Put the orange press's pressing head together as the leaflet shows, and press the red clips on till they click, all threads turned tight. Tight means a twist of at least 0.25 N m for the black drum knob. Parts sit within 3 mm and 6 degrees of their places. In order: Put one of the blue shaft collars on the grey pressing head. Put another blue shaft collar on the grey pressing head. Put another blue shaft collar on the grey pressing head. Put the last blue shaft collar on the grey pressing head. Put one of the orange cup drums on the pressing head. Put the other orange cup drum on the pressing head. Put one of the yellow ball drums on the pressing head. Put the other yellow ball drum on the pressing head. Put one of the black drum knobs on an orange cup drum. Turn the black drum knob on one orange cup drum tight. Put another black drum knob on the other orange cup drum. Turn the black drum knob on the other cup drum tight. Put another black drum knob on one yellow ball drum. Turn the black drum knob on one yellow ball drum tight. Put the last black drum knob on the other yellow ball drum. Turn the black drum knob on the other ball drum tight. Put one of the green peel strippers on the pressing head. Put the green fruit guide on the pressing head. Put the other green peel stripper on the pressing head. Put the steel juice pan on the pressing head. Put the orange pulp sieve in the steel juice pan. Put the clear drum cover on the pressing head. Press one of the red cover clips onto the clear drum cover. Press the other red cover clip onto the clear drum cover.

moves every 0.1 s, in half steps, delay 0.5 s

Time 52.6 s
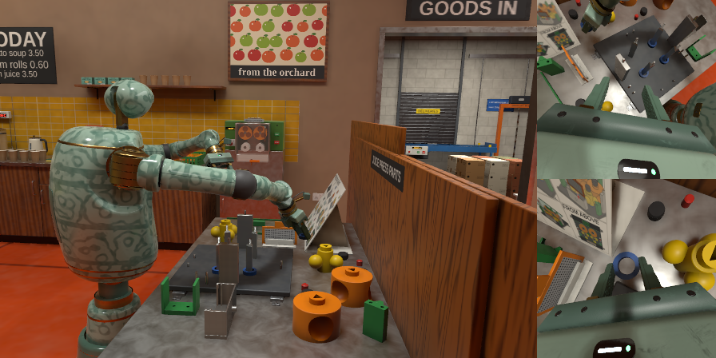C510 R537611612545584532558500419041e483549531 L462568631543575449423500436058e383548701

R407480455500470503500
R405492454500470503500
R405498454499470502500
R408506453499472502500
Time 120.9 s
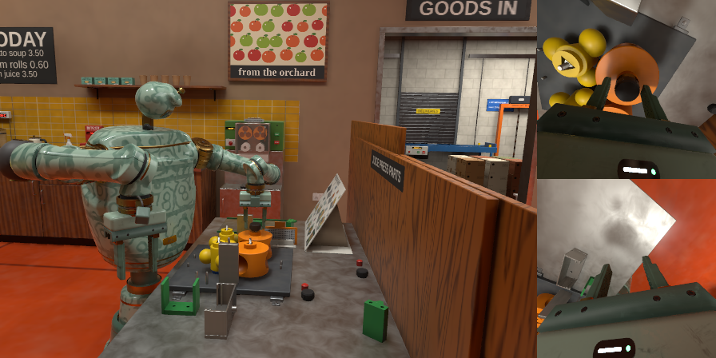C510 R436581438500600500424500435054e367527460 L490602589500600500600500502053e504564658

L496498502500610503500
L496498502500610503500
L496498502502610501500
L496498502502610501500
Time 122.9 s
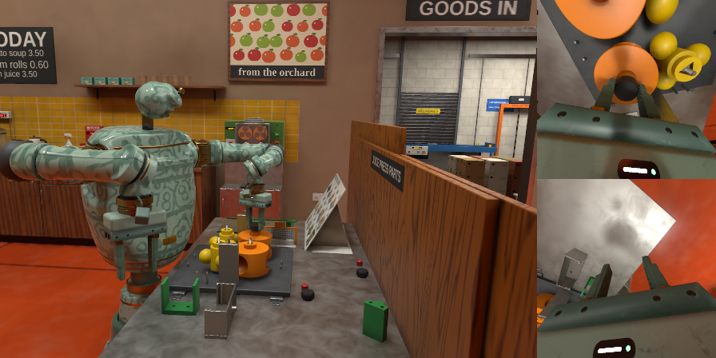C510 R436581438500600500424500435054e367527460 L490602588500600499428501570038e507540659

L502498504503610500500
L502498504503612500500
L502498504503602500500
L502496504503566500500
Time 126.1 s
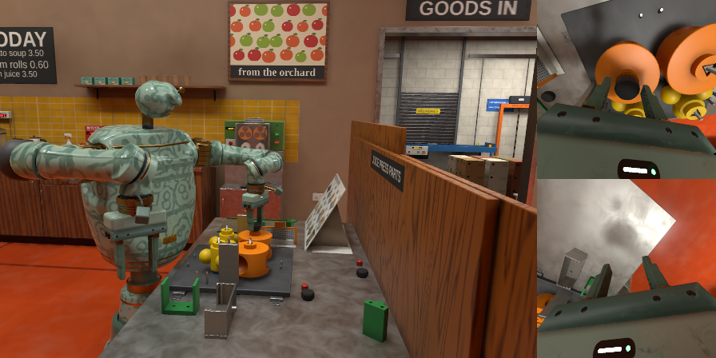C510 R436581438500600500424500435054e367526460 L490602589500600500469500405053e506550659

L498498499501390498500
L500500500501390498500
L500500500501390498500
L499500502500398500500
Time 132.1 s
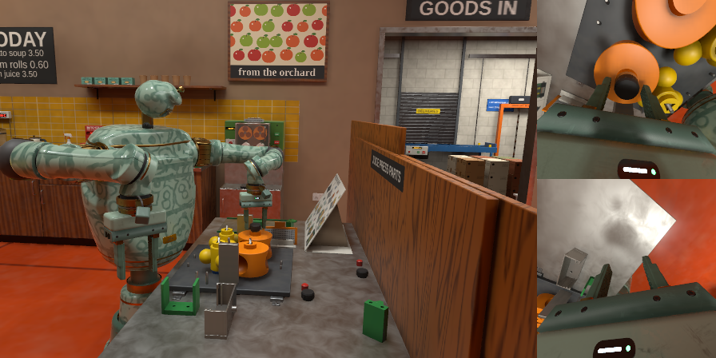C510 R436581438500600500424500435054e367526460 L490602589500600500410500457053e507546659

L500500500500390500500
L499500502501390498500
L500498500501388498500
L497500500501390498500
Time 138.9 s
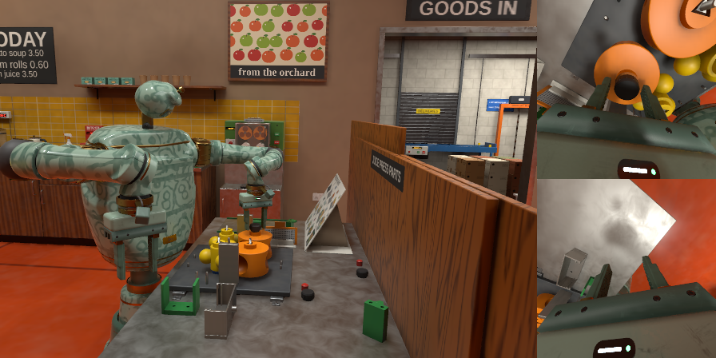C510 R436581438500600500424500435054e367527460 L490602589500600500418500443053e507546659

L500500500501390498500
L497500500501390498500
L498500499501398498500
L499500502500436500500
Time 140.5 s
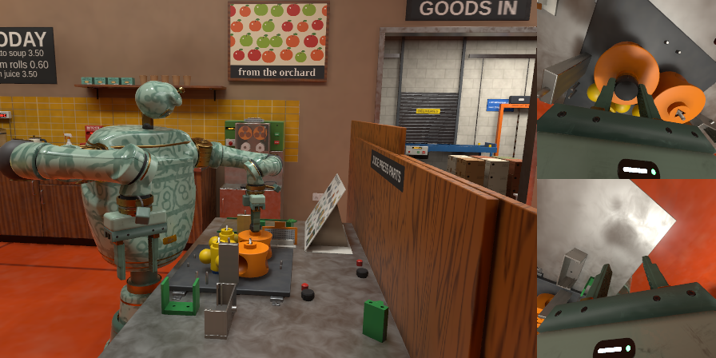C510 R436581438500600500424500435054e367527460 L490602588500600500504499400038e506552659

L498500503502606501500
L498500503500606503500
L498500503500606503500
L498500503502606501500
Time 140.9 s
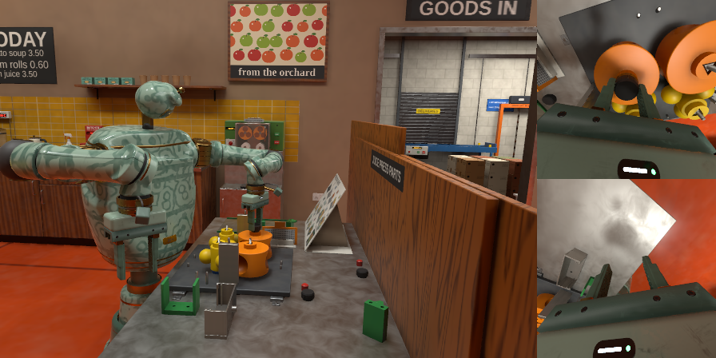C510 R436581438500600500424500435054e367527460 L490602588501600500432500426038e507548659

L498498503502608501500
L498498503500606503500
L499498504500606503500
L499498504502606501500
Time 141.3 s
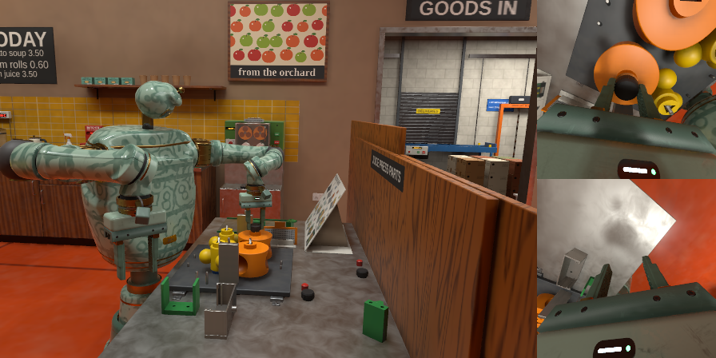C510 R436581438500600500424500435054e367527460 L490602588501600499400501494038e507544659

L499498504502600501500
L499498504502568501500
L496500502
L496500502502510501500
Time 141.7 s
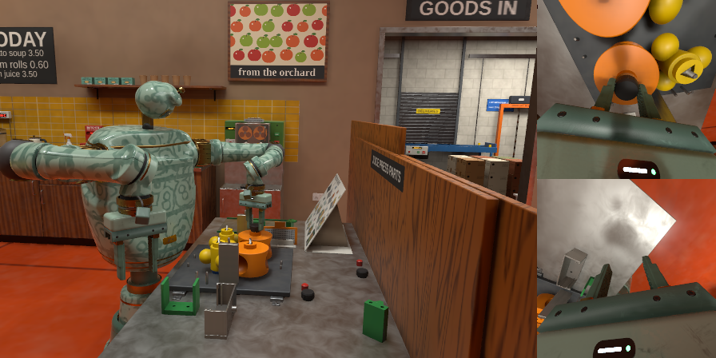C510 R436581438500600500424500435054e367527460 L490602588501600499424501565038e507540659

hold
hold
L496500502502504501515
hold
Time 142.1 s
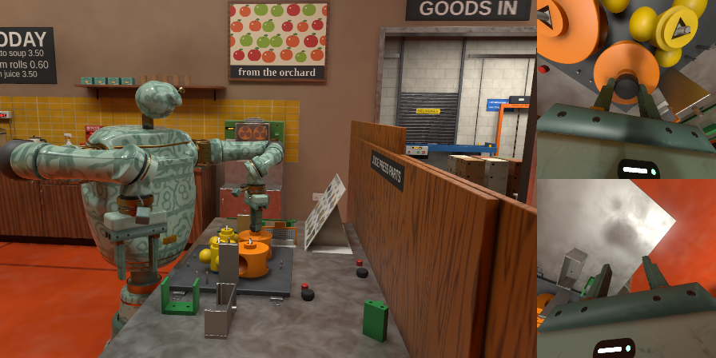C510 R436581438500600500424500435054e367527460 L491602589501600499461501592039e507538659

hold
hold
L500494500500500500500
L498472499500498500500
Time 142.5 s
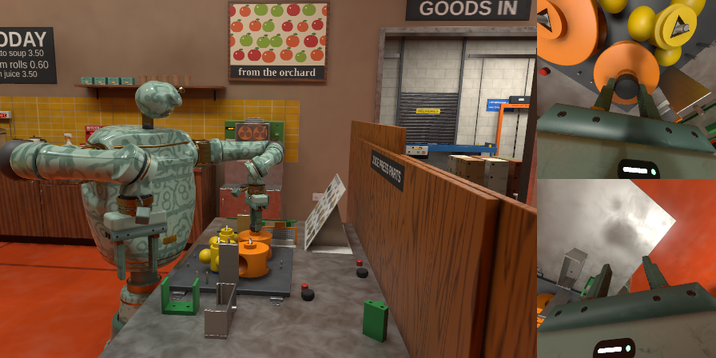C510 R436581438500600500424500435054e367527460 L491602589500600500463500593047e507538659

L503450500499492502500
L527450493495472506500
L558464485491450513503
L584482479489440515500
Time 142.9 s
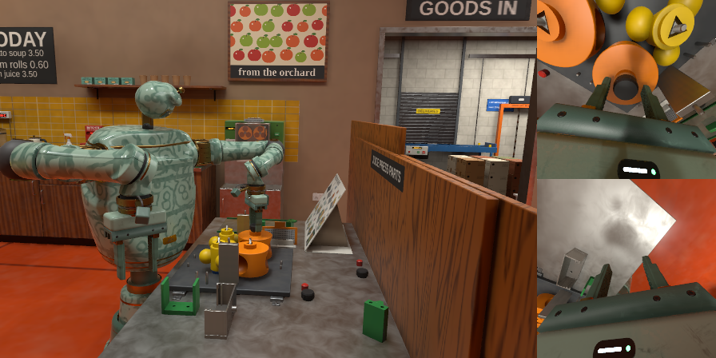C510 R436581438500600500424500435054e367527460 L490602589500600500464500593053e507538658

L598494477489438515500
L602500475486436512500
L602500475483436510503e500510500
L605500475483436507500
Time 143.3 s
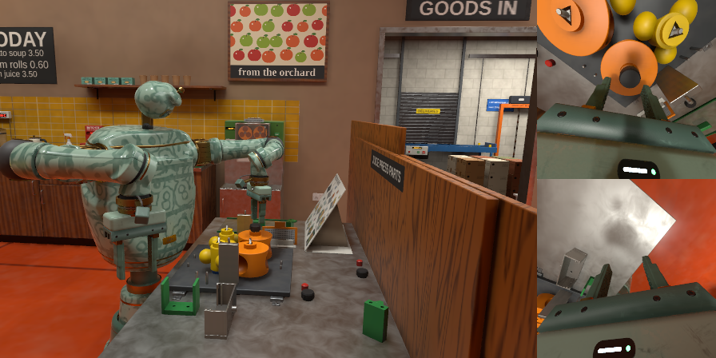C510 R436581438501600500424500435054e367527460 L496593587495600496446501584057e506535661

L606500473482436504500
L608500474480436503500
L608500474482436502500
L608502474481436499500
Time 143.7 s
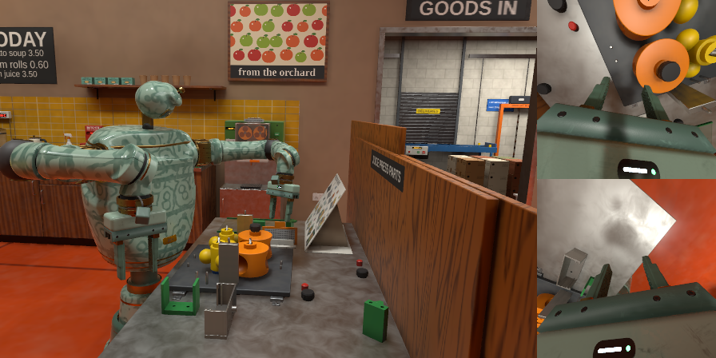C510 R436581438500600500424500435054e367527460 L517592582489598483415500552060e506538662

L605506475481436496504
L601514477480436493500
L594524479481436492500
L588538485483436490500
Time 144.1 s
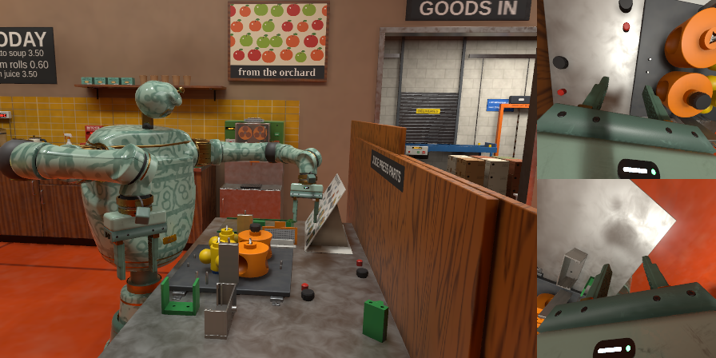C510 R436581438500600500424500435054e367526460 L539592576497594467400499508060e507541658

L579550486483438485500
L571562487485436484500
L561570490486436482500
L555580493488438482500
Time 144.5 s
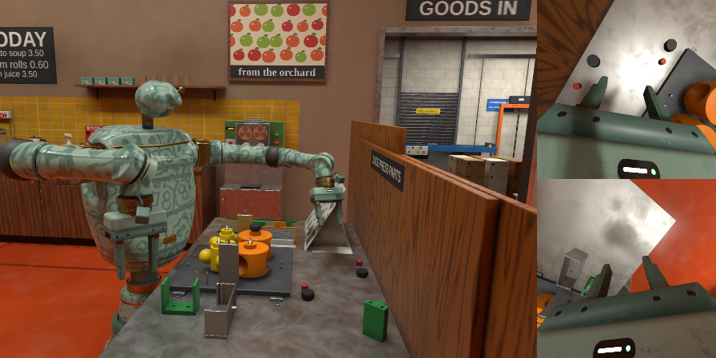C510 R436581438500600500424500435054e367526460 L561595571516589457407499463064e508546653

L548584495488442482500
L534570497492454484500
L521548498497468488500
L510524500499482492500
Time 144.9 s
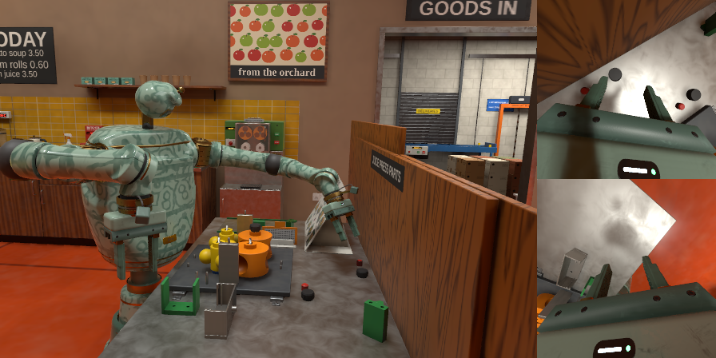C510 R436581438500600500424500435054e367526460 L576607569543582462434500425064e508554647

L501508498
hold
hold
hold
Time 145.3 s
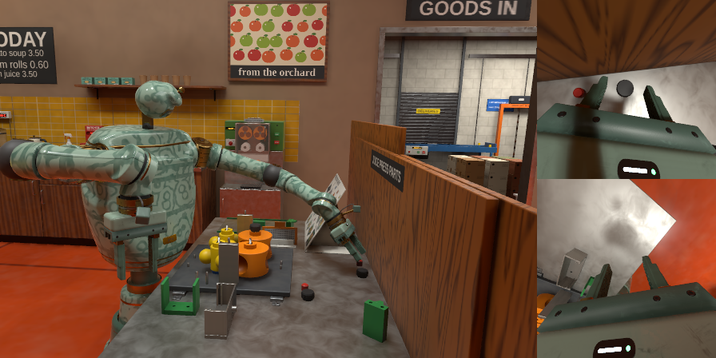C510 R436581438500600500424500435054e367526460 L585622569561575475463500407064e507563637

L500524493
L499546487
L498554489
L500544497
L499526502
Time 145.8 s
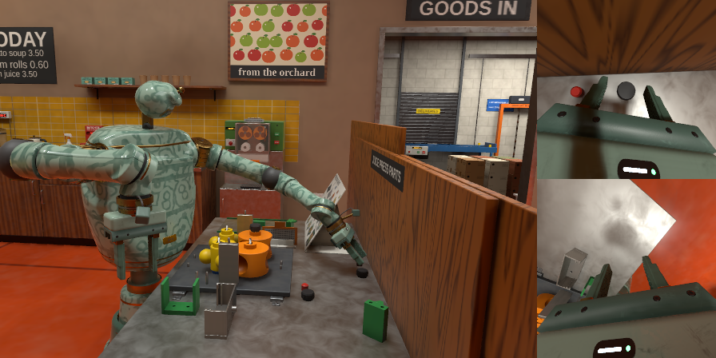C510 R436581438500600500424500435054e367526460 L585623569563574477466500406064e506564636

hold
hold
L500498500500500500460
L500498500500500500460
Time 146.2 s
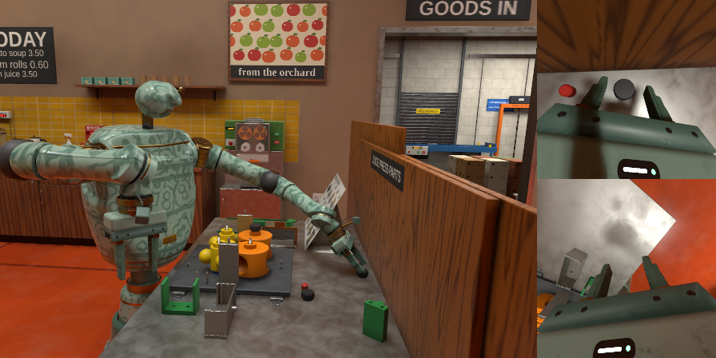C510 R436581438500600500424500435054e367526460 L585632566563574477466500406064e504569630

L497498500500500500460
L497498500500500500490
L499500502500500500490
L500500500500500500490
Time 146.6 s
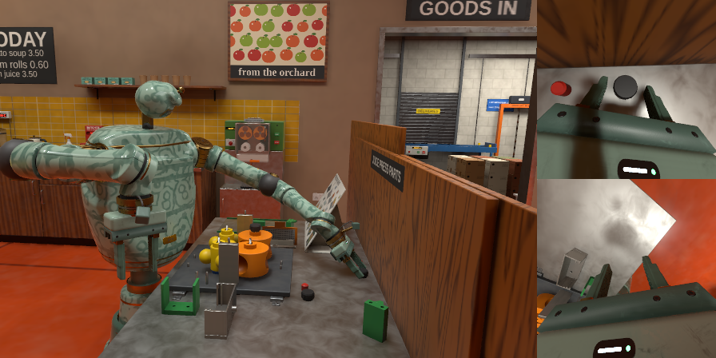C510 R436581438500600500424500435054e367526460 L585634567563574477466500406061e504570630

L500498500
hold
hold
hold
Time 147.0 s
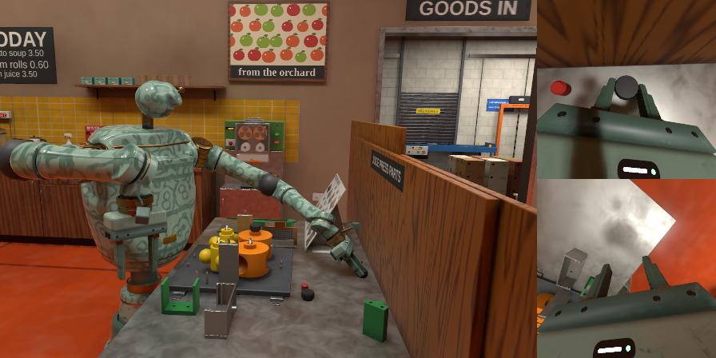C510 R436581438500600500424500435054e367526460 L585634567563574477466500406038e504570630

hold
L497472500500504500500
L491444499500508500500
L476418495500522500500
L464404491499534502500
L455398490499542502500
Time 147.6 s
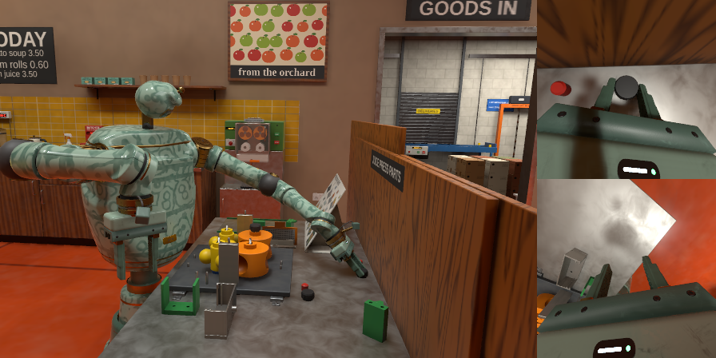C510 R436581438500600500424500435054e367526460 L585634567563574477466500406038e504570630

L449398488499546502500e510444564
L438406487500548503500
L423418486500550503500
L406436484499552502500
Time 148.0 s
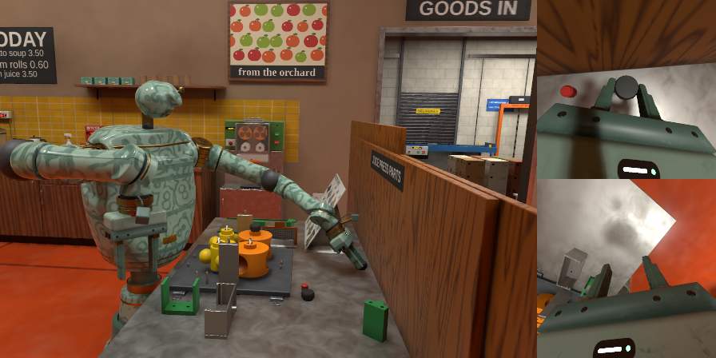C510 R436581438500600500424500435054e367526460 L582622566561574470456500410038e507562641

L393454484499552502500
L386476484499548502500
L381490483499546502500
L379498484499546502500
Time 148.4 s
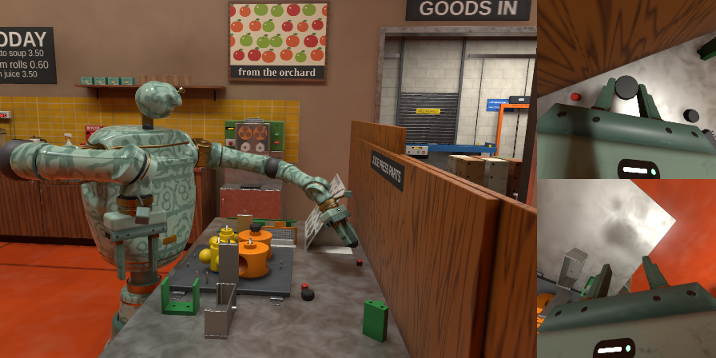C510 R436581438500600500424500435054e367527460 L570601563548574453429500429038e508552653

L380498485500546503500
L379500486500544503500
L379500486499544502500
L379500486500546500500
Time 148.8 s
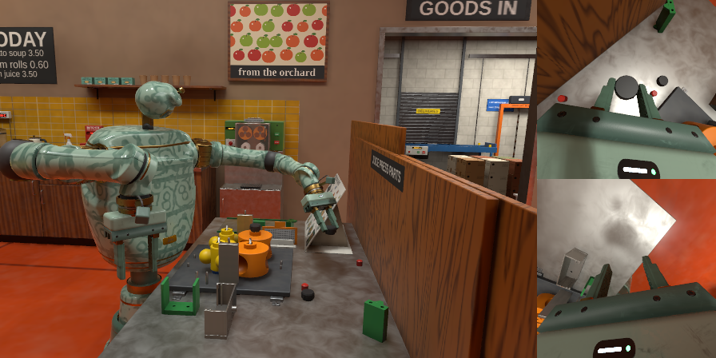C510 R436581438500600500424500435054e367527460 L548593560529574439409501458038e506550662

L381498488500546500500e503496492
L381498488500544503500e505496486
L385498488500542503500
L407500492499534502500
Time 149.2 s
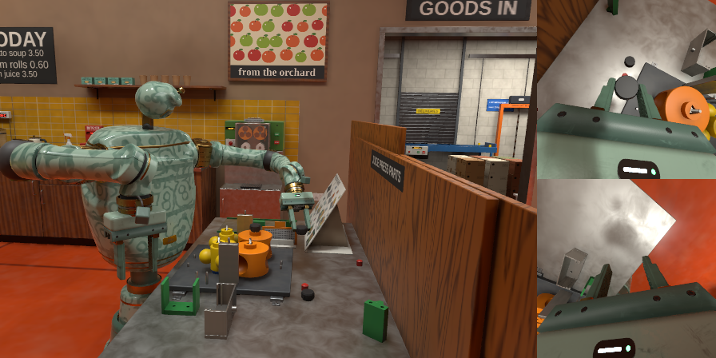C510 R436581438500600500424500435054e367527460 L523593558508574434401500489038e504550665

L436502496499524502500
L467500498
L488498499500504500500
L497498500
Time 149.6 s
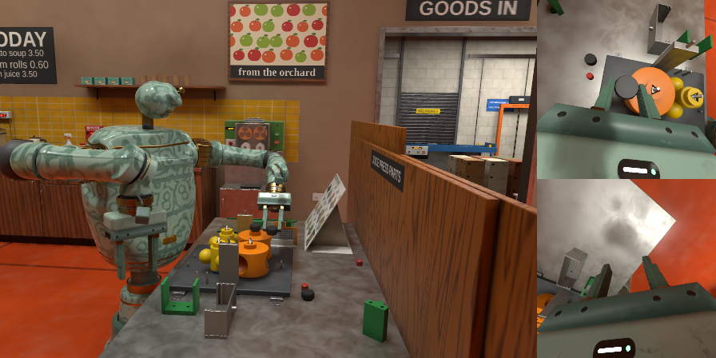C510 R436581438500600500424500435054e367526460 L498593555487574435402500520038e505550663

hold
hold
hold
hold
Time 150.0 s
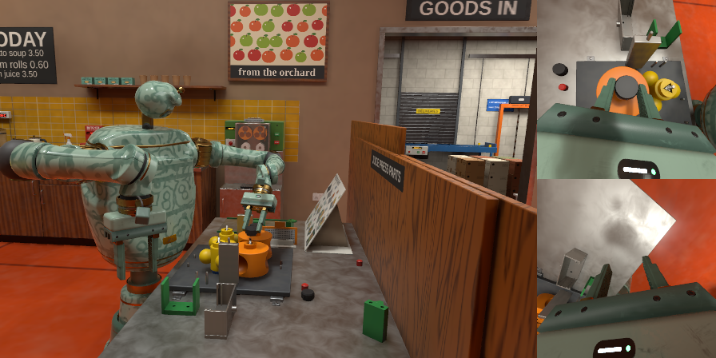C510 R436581438500600500424500435054e367527460 L487593554477574437406500534038e506551661

L498512499
L495524496
L497524498
L498518499
L497518500
L499514502
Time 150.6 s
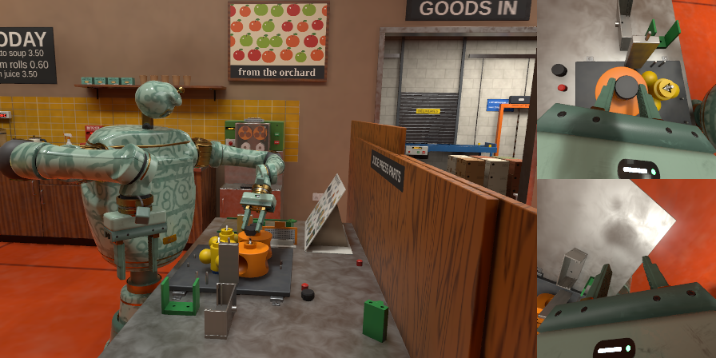C510 R436581438500600500424500435054e367526460 L487593554477574437406500534038e506551661

L499508502
hold
hold
L497504500502500501515
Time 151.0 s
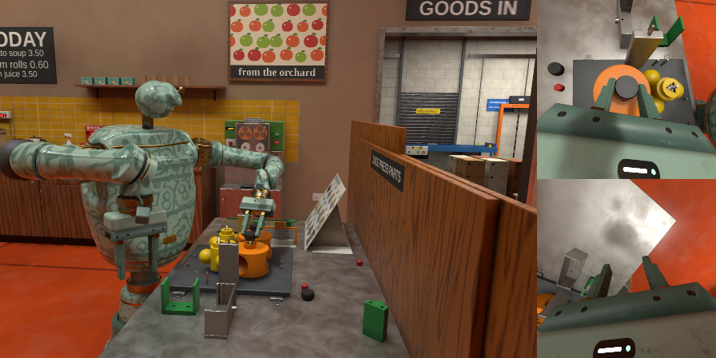C510 R436581438500600500424500435054e367527460 L487598554477574437406501534038e506553660

hold
hold
hold
L500498500503498500500
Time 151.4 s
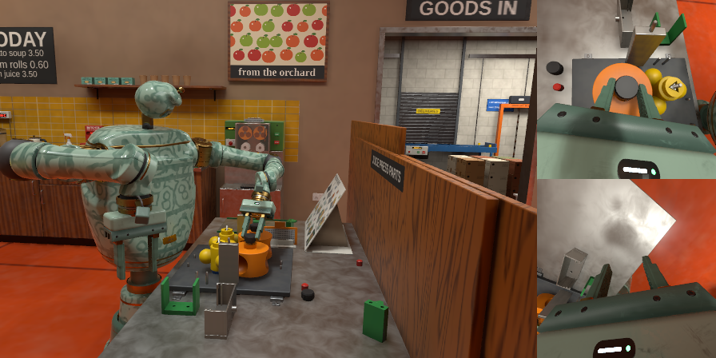C510 R436581438500600500424500435054e367526460 L487599554478574437406501534038e505553660

L502500501512488497500
L503502500525476493500
L503502500536466491500
L503502500544458490500
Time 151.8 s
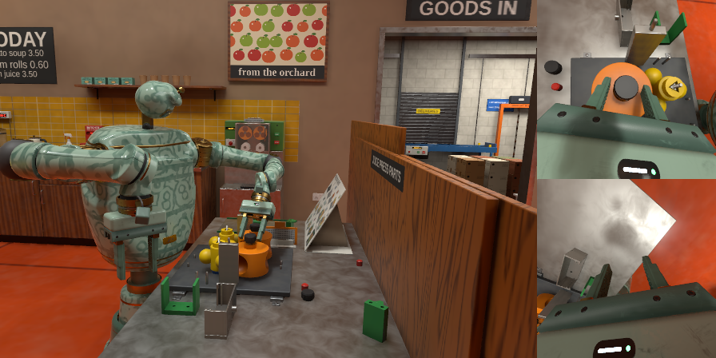C510 R436581438500600500424500435054e367527460 L486600554477574437406500534053e506554660

L503500502549454494500
L502500504550452499500
L499500504549452504500
L496500505548454505500
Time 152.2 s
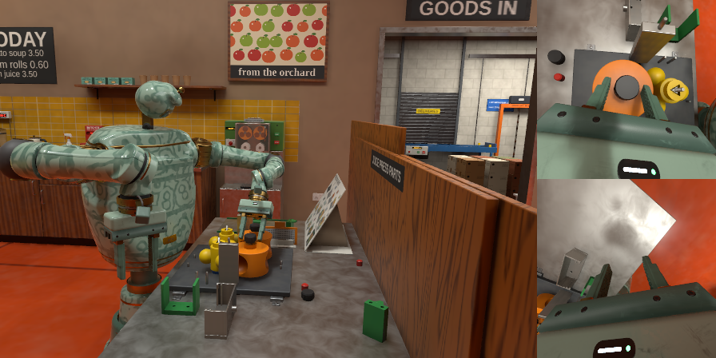C510 R436581438500600500424500435054e367526460 L487600554489584447402499519053e508551653

L495498504538464505500
L496498502525470506500
L496498502514448505500
L499498502503420502500
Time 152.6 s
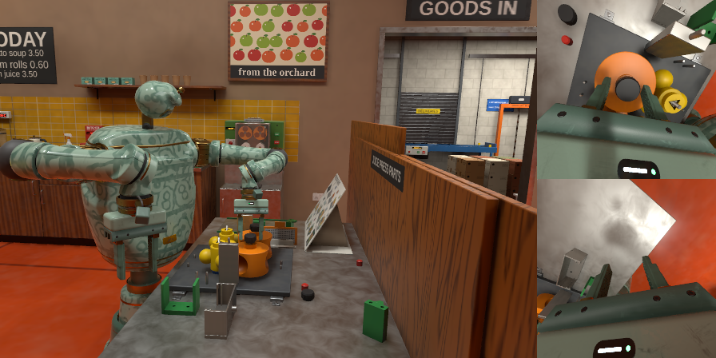C510 R436581438500600500424500435054e367526460 L488601554502598479401499485053e510543634

L499500502498406499500
L499500502498402499500
L497500500500402500500
L499500502500402500500
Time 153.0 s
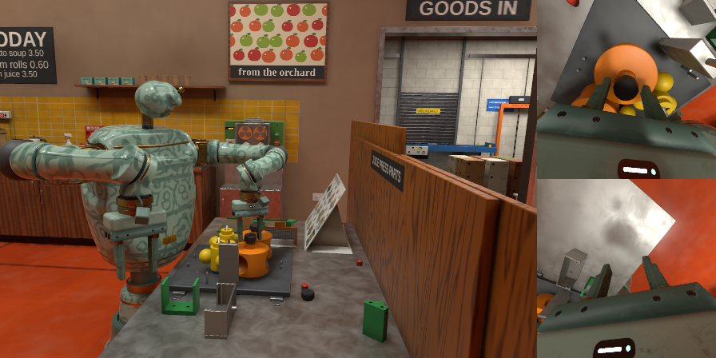C510 R436581438500600500424500435054e367526460 L487601554500600500411500455053e509541623

L499500502501402498500
L500500500501402498500
L498500499498402499500
L497500500498402499500
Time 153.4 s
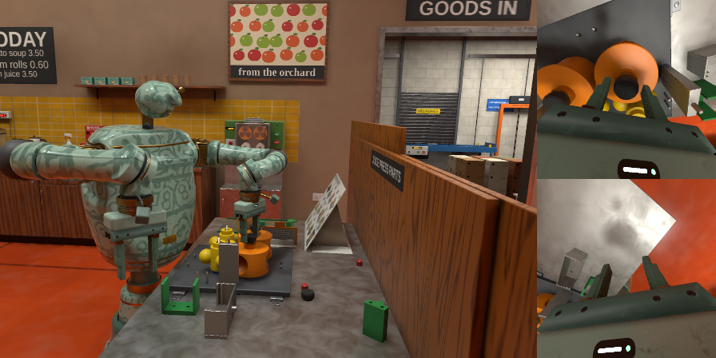C510 R436581438500600500424500435054e367526460 L487601554500600500461500408053e509546624

L499500502501402498500
L499500502501402498500
L500500500500402500500
L500498500498410499500
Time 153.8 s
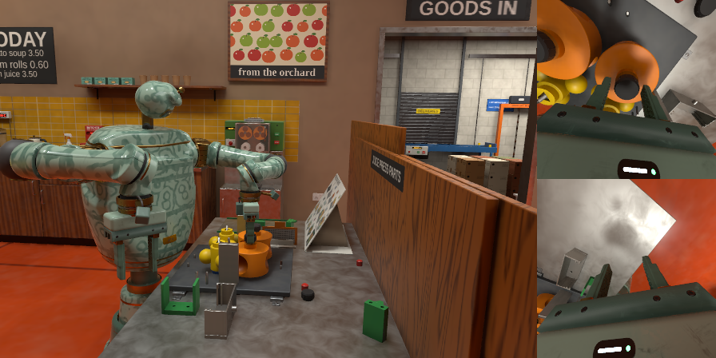C510 R436581438500600500424500435054e367526460 L487601554500600500531500405053e508551623

L499498502500444500500
L497500500500478500500
hold
hold
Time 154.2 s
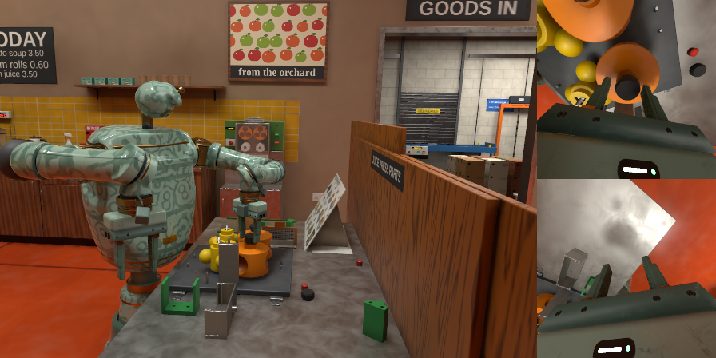C510 R436581438500600500424500435054e367526460 L487601554500600500586500449053e507556623

L499498502500546500460
L499498502500588500460
L496498502502608501461
L496498502502608501500
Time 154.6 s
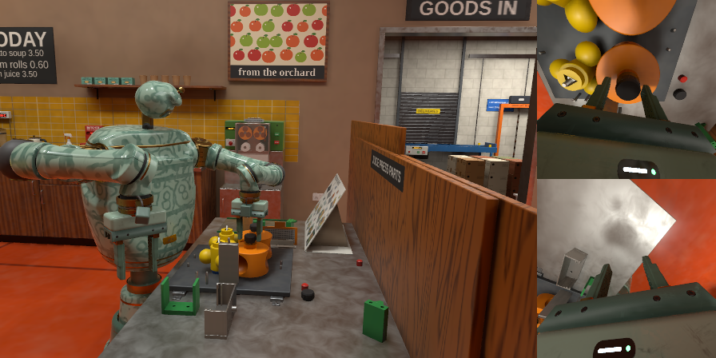C510 R436581438500600500424500435054e367526460 L487601554500600500596500473053e507558623

L498498503502608501500
L499498502502608501500
L499498502502608501500
L499498502502608501500
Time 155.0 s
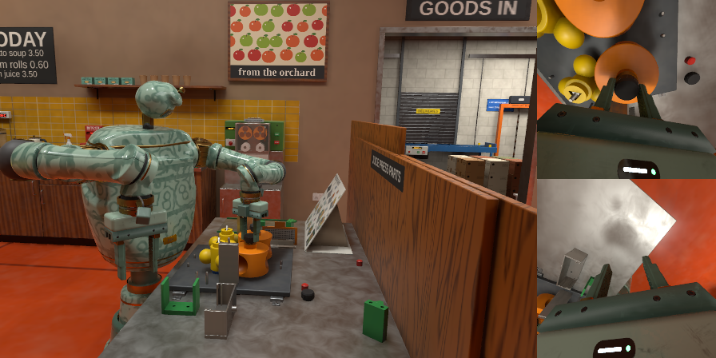C510 R436581438500600500424500435054e367526460 L487601554500600499571499430038e508554623

L499498502502608501500
L500498500502608501500
L500496500503608500500
L498496499503608500500
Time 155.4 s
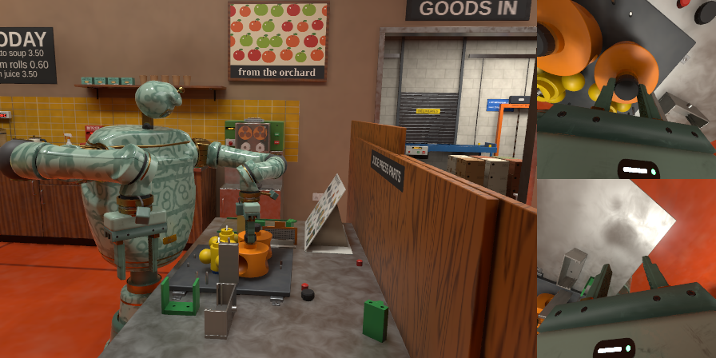C510 R436581438500600500424500435054e367527460 L487601555501600499501499400038e509548624

L498496499503608500500
L498496499500608500500
L498496499500608500500
L498496499500608500500
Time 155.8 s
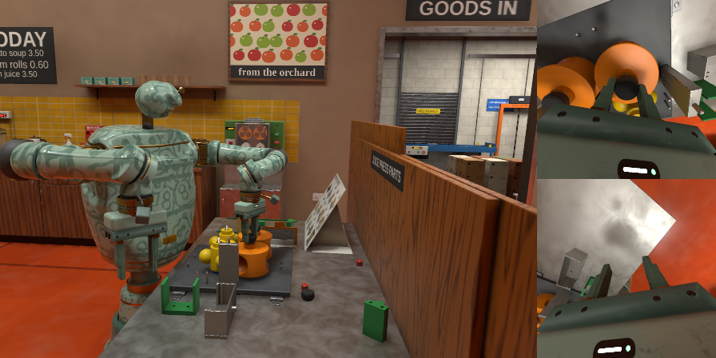C510 R436581439500600500424500435054e367527460 L487601555500600499430499429038e509542624

L498496499500608500500
L497496498500608500500
L497496498500608500500
L497496498502608501500
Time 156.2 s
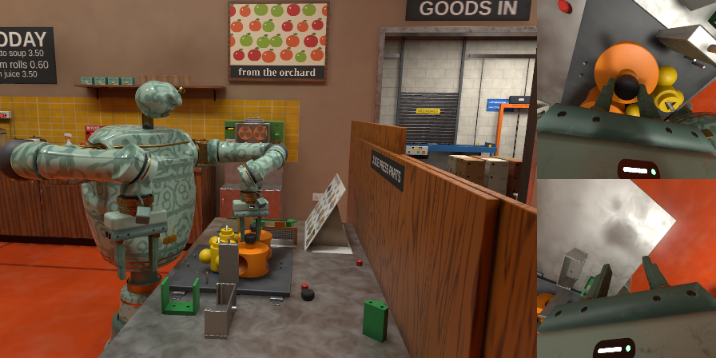C510 R436581439500600500424500435054e367526460 L487602555500600500400500499038e509536623

L497496498502608501500
L497496498502608501500
L496496499502608501500
L496496499502608501500
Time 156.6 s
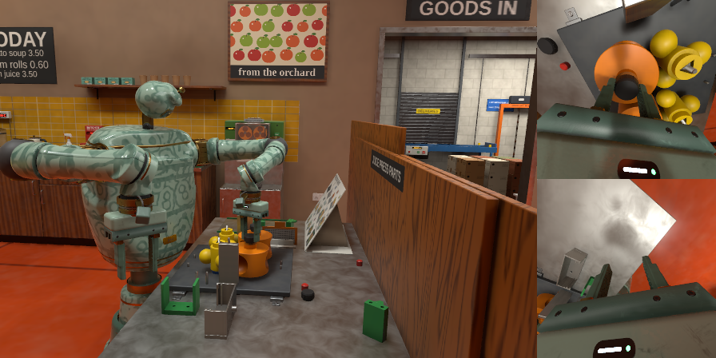C510 R436581439500600500424500435054e367526460 L487602555500600500428500570038e509532622

L497496500502608501500
L497496500503608500500
L497496500503608500500
L497496500503602500500
